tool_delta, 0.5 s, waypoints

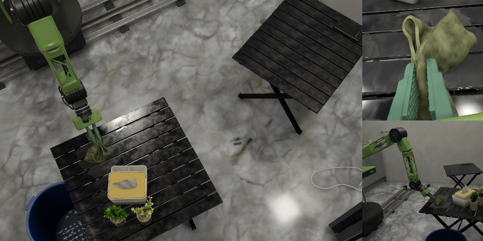R -377 1735 707, 37 59 -72, -82 -15 -55, 13. Camera 2257, -1 91 42, 100 1 0

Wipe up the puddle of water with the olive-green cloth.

R517412502509502494496
